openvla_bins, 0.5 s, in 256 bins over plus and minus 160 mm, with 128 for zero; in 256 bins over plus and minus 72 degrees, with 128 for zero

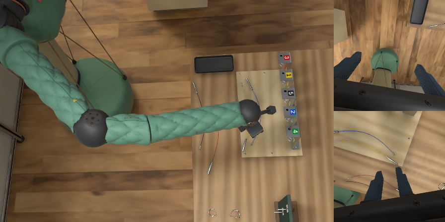R 315 62 1526, 24 27 93, 50 79 -36, 27. L 6 -496 1566, 11 34 94, -12 94 -32, 110. Camera 1694, -11 -34 -93

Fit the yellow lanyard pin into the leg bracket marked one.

130 142 165 111 103 108 62 129 128 128 128 128 128 255
